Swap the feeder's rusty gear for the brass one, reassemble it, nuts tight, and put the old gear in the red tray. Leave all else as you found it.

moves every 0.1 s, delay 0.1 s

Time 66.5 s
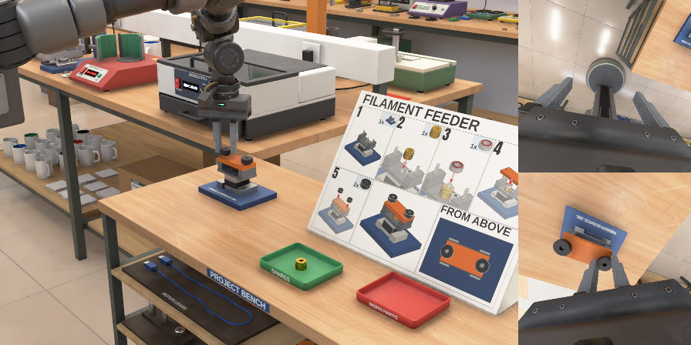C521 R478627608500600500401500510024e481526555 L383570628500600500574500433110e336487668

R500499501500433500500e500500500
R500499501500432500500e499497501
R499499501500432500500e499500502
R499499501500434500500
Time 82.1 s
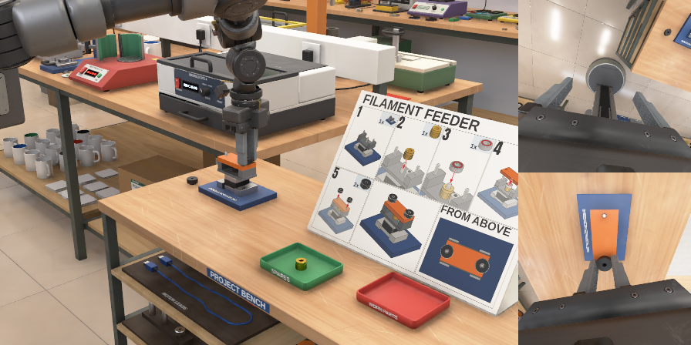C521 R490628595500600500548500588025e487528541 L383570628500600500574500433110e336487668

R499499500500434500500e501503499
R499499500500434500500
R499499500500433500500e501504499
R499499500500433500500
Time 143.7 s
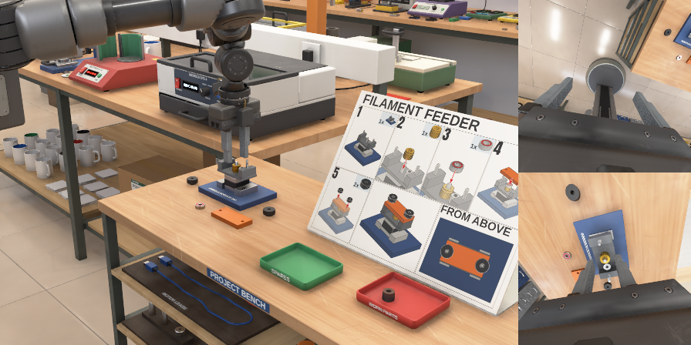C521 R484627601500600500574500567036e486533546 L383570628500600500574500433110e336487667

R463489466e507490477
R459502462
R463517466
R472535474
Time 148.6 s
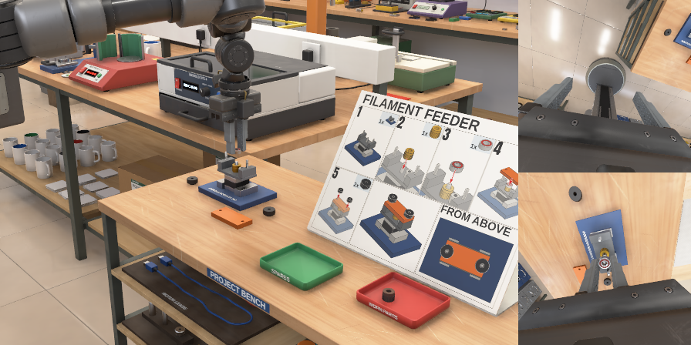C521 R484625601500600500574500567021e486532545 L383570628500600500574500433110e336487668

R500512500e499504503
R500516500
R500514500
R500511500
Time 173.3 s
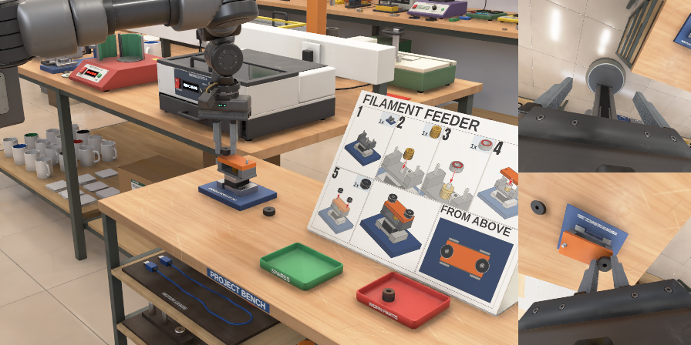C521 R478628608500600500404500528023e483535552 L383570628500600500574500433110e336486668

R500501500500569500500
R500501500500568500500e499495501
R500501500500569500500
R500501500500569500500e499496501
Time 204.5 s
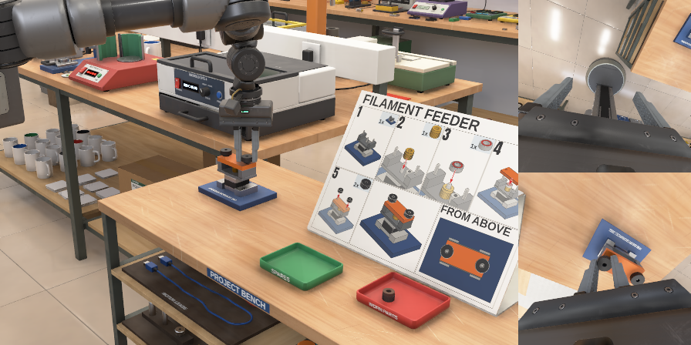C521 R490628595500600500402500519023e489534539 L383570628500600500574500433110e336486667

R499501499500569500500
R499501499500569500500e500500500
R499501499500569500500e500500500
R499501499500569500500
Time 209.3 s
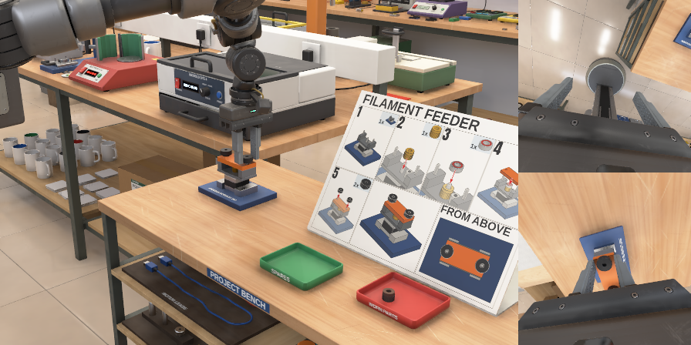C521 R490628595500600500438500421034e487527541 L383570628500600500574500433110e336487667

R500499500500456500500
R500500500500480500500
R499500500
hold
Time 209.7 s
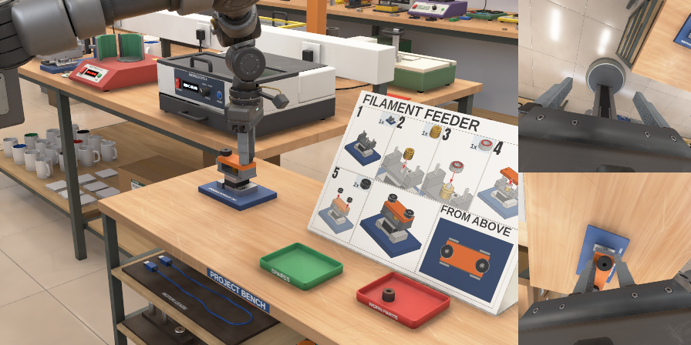C521 R490627595500600500473500404034e487525542 L383570628500600500574500433110e336487667

hold
R500500500500500500466
hold
hold
hold
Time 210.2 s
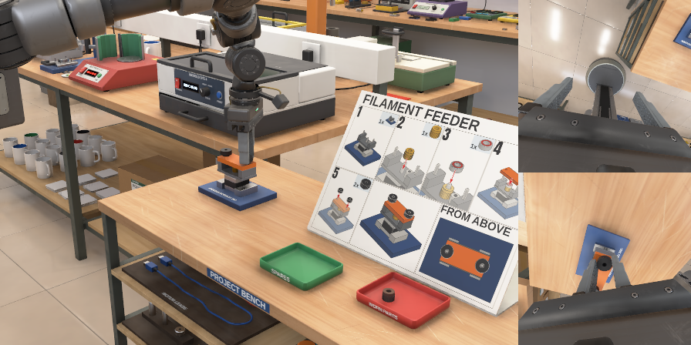C521 R490628595500600500473500404024e486525542 L383570628500600500574500433110e336487667

hold
hold
R500500500500513500500
R500500500500537500500
R500500500500558500500
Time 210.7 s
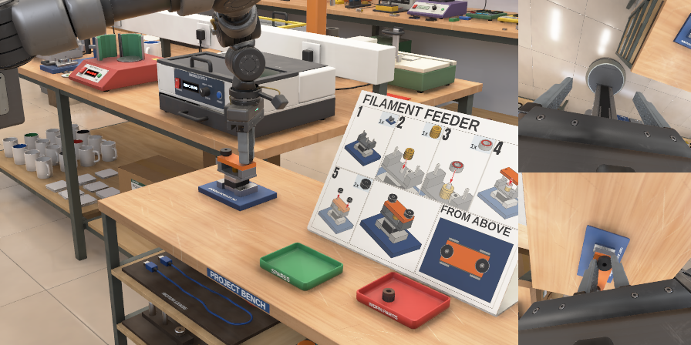C521 R490628595500600500464500407024e487526542 L383570628500600500574500433110e336487667

R500500500500567500500
R500500499500568500500
R500500499500568500500
R499500499501568500500
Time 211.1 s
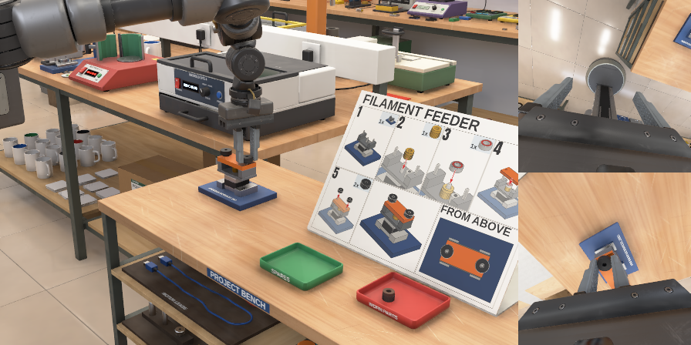C521 R490628595500600500406500465024e488530540 L383570628500600500574500433110e336487667

R499500499501569500500
R499500499500569500500e502509497
R499500499500569501500e500501500
R499500500500569501500
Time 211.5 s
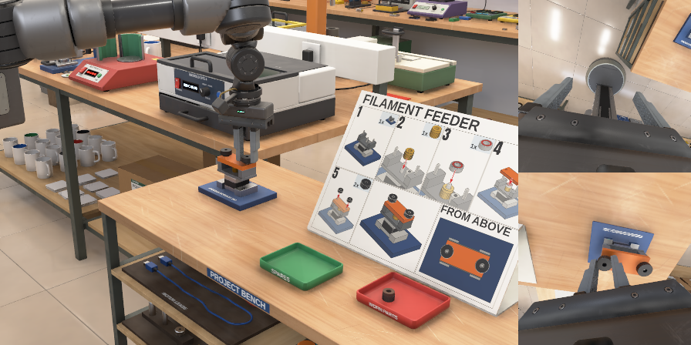C521 R490628595501600500414500551024e489535538 L383570628500600500574500433110e336486667

R499500500500568501500e500499500
R499500500500569501500
R499500500500569500500e500496500
R499500500500569500500
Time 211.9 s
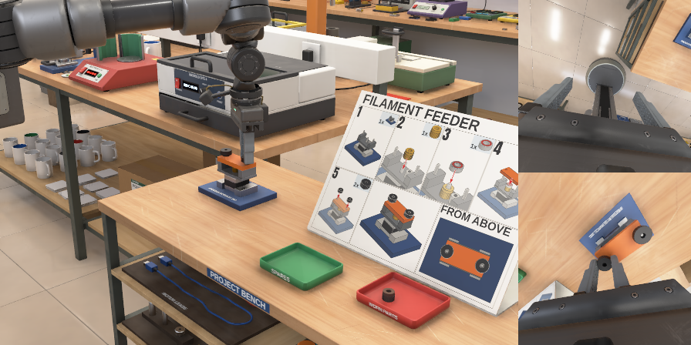C521 R490628595500600500496500600024e489535538 L383570628500600500574500433110e336486667

R499500500500569500500e500499500
R499500500500569500500e501499498
R499500500500569500500
R499500500500569500500e500499500
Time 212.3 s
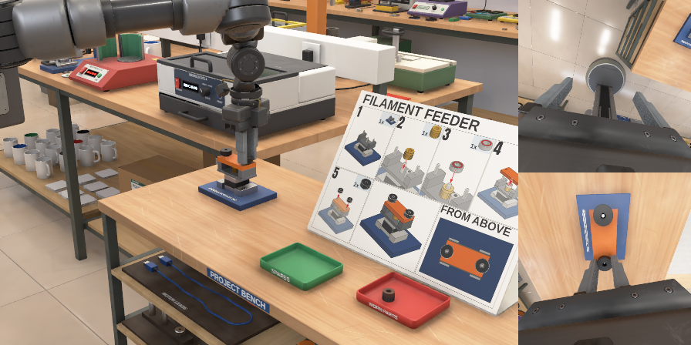C521 R490628595500600500575500566024e489535539 L383570628500600500574500433110e336486667

R499500500500569500500
R499500500500568500500e500496500
R499500500500569500500e500500500
R499500500500569500500e500497500
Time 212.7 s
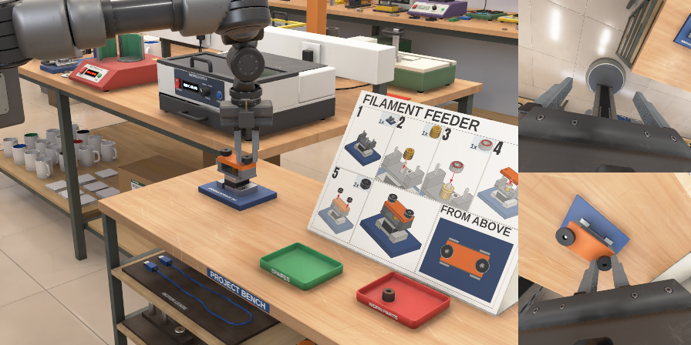C521 R490628595500600500600500494024e489536538 L383570628500600500574500433110e336486667

R499500500500569500500e500501500
R500500500500556500500
R500500500500532500500
hold
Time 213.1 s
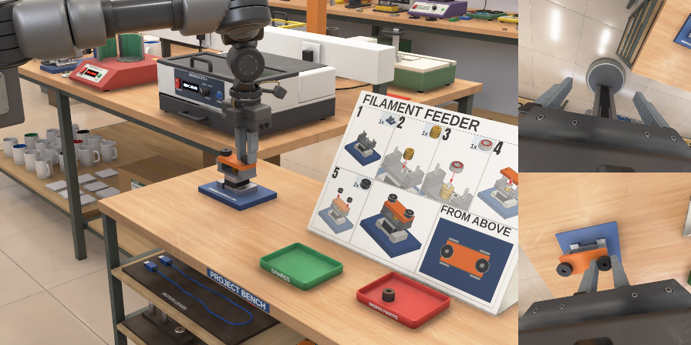C521 R490628595500600500563500422024e489536538 L383570628500600500574500433110e336486667

hold
hold
R500500500500500500510
hold
hold
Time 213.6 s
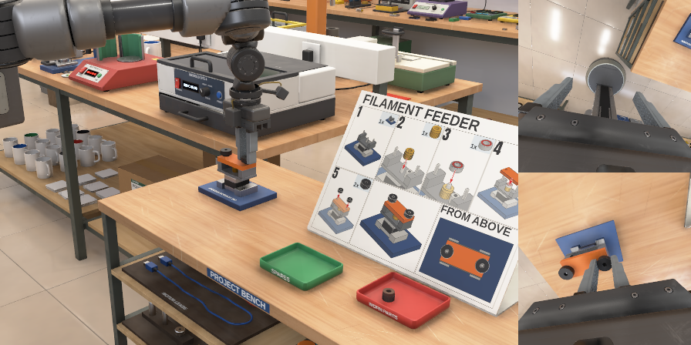C521 R490628595500600500562500421024e489536538 L383570628500600500574500433110e336486667

hold
R500500500500486500500
R499500500500463500500e499492502
R499499500500442500500
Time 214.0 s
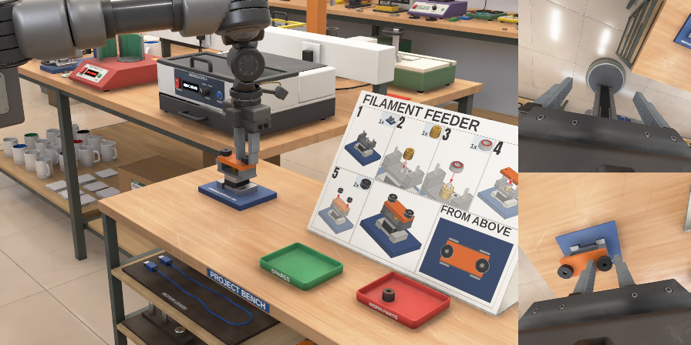C521 R490628595500600500569500428034e489536538 L383570628500600500574500433110e336486667

R500499500500433500500
R500500500500431500500e497486504
R500500500500432500500
R500499500500431500500
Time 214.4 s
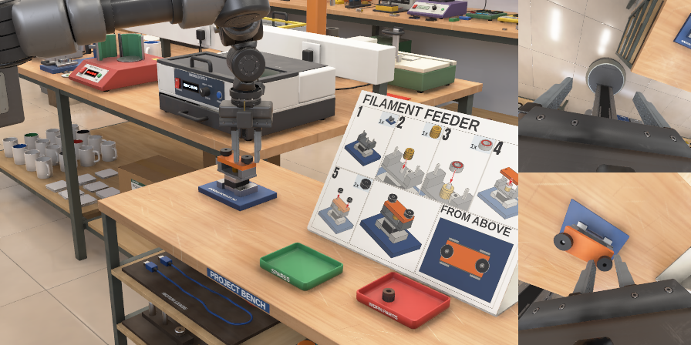C521 R490628595500600500600500504034e488532540 L383570628500600500574500433110e336486668

R500499500500431500500
R500500500501431500500
R499500500501431500500e499495501
R500500500500431500500e501501498
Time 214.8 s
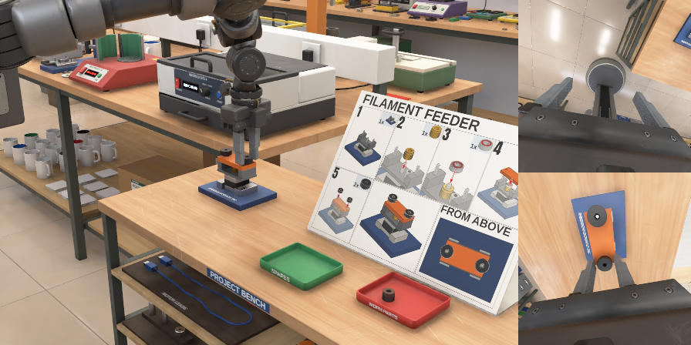C521 R490628595500600500559500580034e487528541 L383570628500600500574500433110e336486667

R500500500500432499500
R500500499500432499500e501502498
R499500500500431500500
R500500500500432500500e500500500
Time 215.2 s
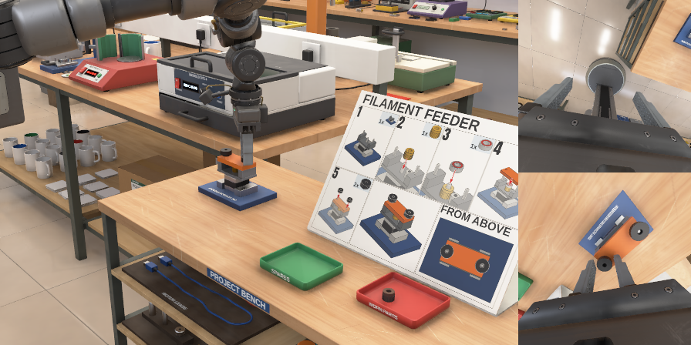C521 R490628594500600500464500593034e487528541 L383570628500600500574500433110e336486667

R500500501500432500500
R500499500500431500500e501502498
R500499500500431500500
R500500499500431500500e502503496
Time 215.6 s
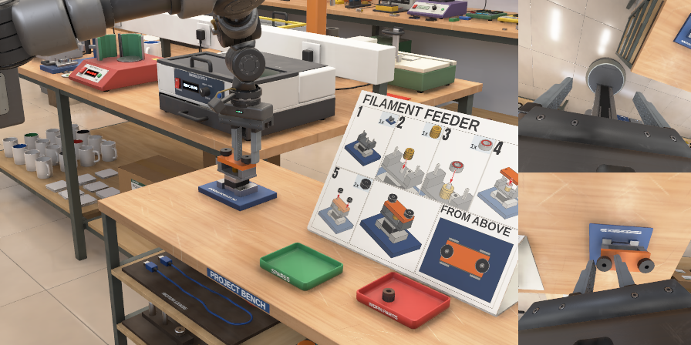C521 R490628595500600500409500542034e487527542 L383570628500600500574500433110e336486667

R500500499500431500500
R500500500500431500500e501503499
R500500501500431500500
R500500500500431500500e501504499
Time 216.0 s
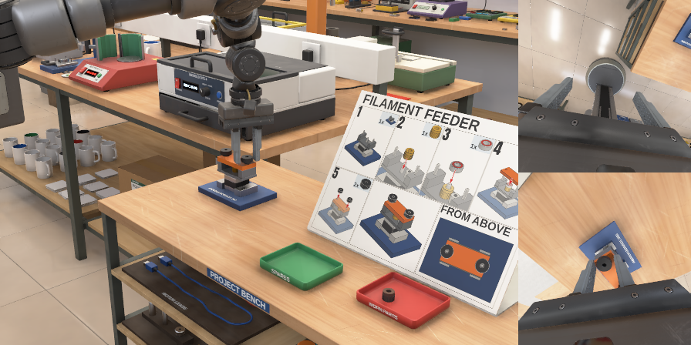C521 R490628595500600500411500455034e487527542 L383570628500600500574500433110e336486667

R500500500500432500500
R500500499500445500500
R500500500500468500500
R499499500500489500500
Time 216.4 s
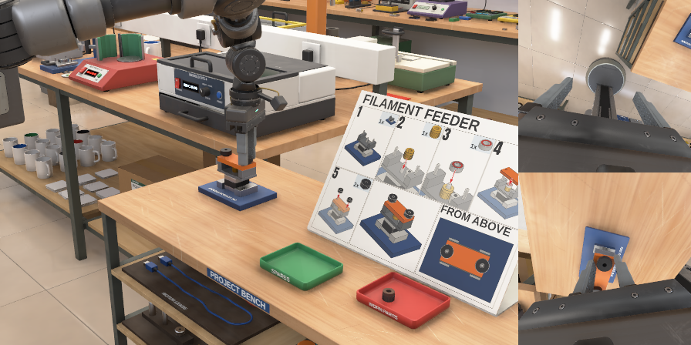C521 R490628594500600500472500404034e487526542 L383570628500600500574500433110e336486667

hold
hold
R500500500500500500466
hold
hold
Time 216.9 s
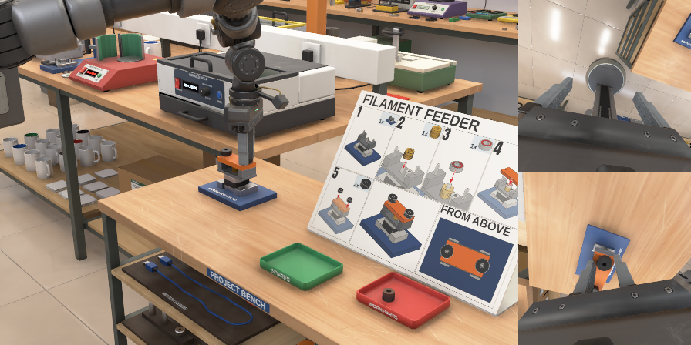C521 R490628595500600500473500404034e487526542 L383570628500600500574500433110e336486667

R500500500
hold
hold
R500500500500504500500
R500500500500525500500
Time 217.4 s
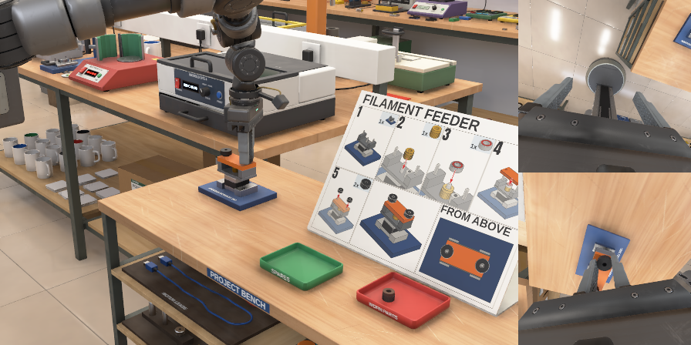C521 R490628595500600500473500404024e487526542 L383570628500600500574500433110e336486667

R500500500500548500500
R500500499500564500500
R500500499500568500500
R500500499500569500500e503510495
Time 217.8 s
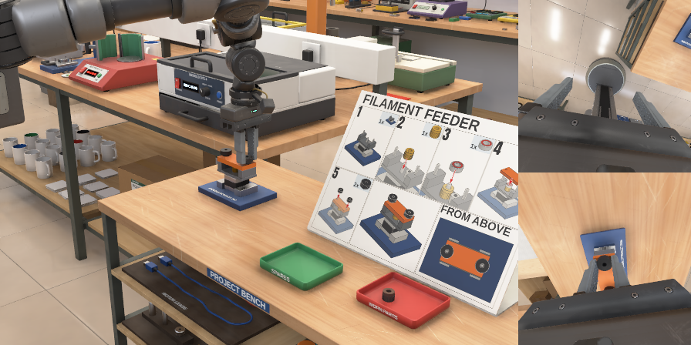C521 R490628595500600500423500436024e488529541 L383570628500600500574500433110e336486667

R500500499500570500500
R500500499500569500500
R499500499500569500500
R499500499500568500500e501506498
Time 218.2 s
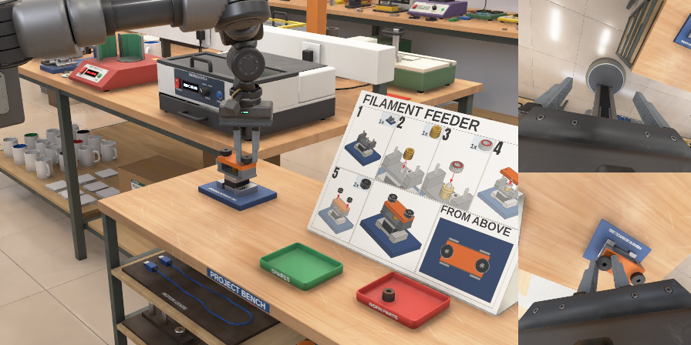C521 R490628595500600500405500530024e489535539 L383570628500600500574500433110e336486667

R499500499500569500500e500501500
R499500499500569500500
R499500499500568500500e500500500
R499500499500568500500
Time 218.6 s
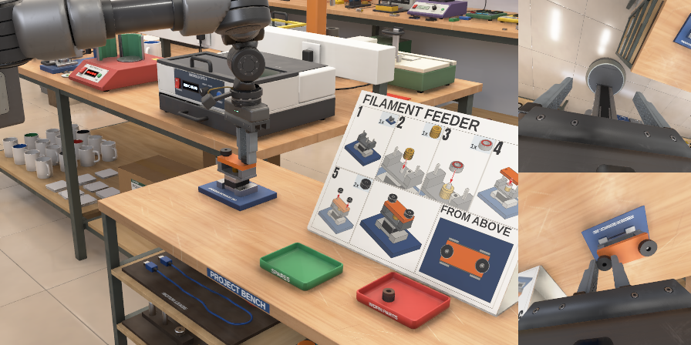C521 R490628595500600500454500589024e489536538 L383570628500600500574500433110e336486667

R499500499500568500500e500497500
R499500500500569500500e500500500
R499500500500569500500e500498500
R499500500500569500500e500500500
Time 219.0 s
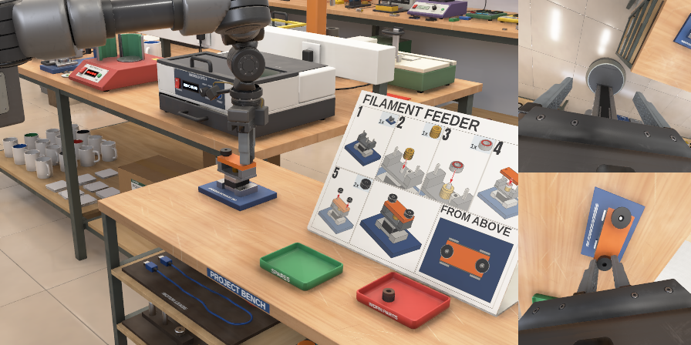C521 R490628595500600500540500592024e489535539 L383570628500600500574500433110e336486668

R499500500500569500500e500500500
R499500500500569500500e500499500
R499500500500568500500
R499500500500568500500e500499500
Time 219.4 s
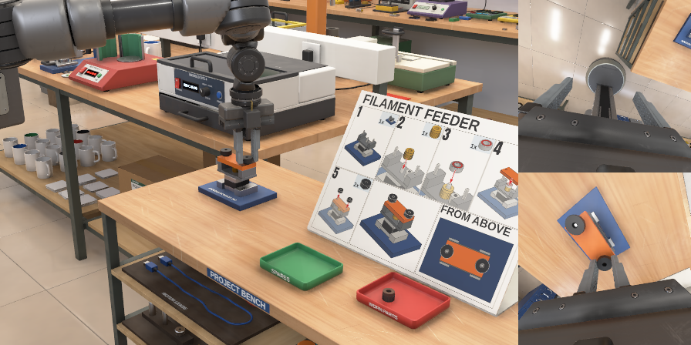C521 R490628595500600500599500516024e489536538 L383570628500600500574500433110e336486667

R499500500500569500500e500500500
R499501500500569500500e500496500
R500500500500565500500
R500500500500544500500e500500500
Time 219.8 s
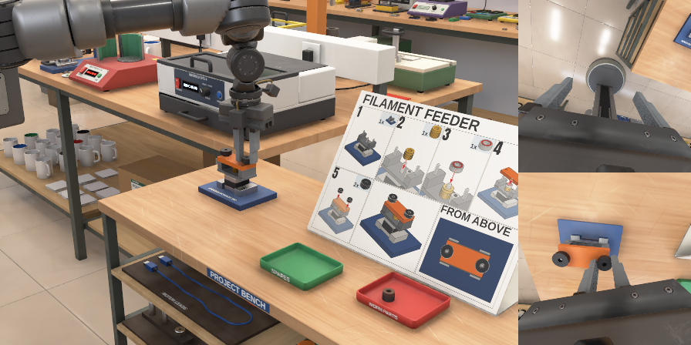C521 R490628595500600500581500442024e489536538 L383570628500600500574500433110e336486667

R500500500500520500500
hold
hold
R500500500500500500510
hold
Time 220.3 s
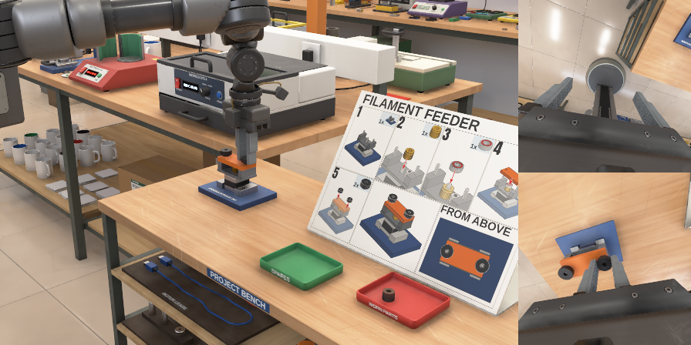C521 R490628595500600500562500422024e489536538 L383570628500600500574500433110e336486668

hold
hold
R500500500500496500500
R500500500500475500500
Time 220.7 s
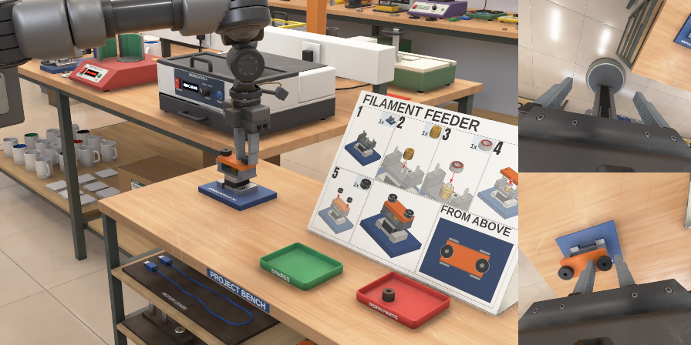C521 R490628595500600500562500422034e489536539 L383570628500600500574500433110e336486668

R500500500500452500500
R500500500500436500500e498488503
R499500500500433500500
R499500500500432500500
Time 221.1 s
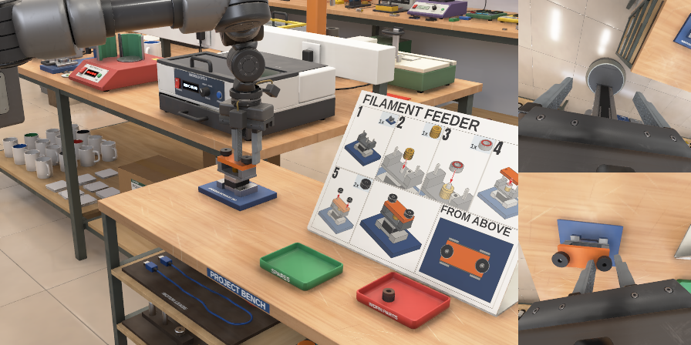C521 R490628595500600500592500461034e489534539 L383570628500600500574500433110e336486667

R499499500500432500500e497487504
R500499500500432500500
R500499500500431500500
R500500500500431500500e499495501
